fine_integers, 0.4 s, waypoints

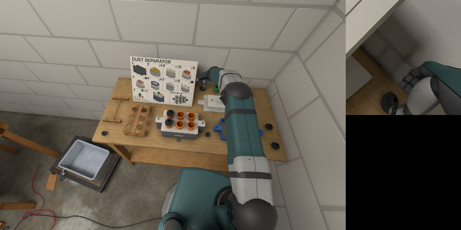R 777 249 56, 0 0 -100, 95 31 0, 41, tips 15 19 125, 21 75 125, 4 75 125. Base. Head 21 58. Camera 4 197 826, 49 19 -85, 35 -94 0
77664,24858,5608,-18473,-25404,7,4141,1523,1863,12473,2108,7497,12529,448,7512,12535,0,0,0,3602,10168

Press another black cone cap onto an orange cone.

77627,24862,3188,-18423,-25410,3,2970,1523,2463,12473,2108,6997,12529,448,7012,12535,1,1,5,3571,10163
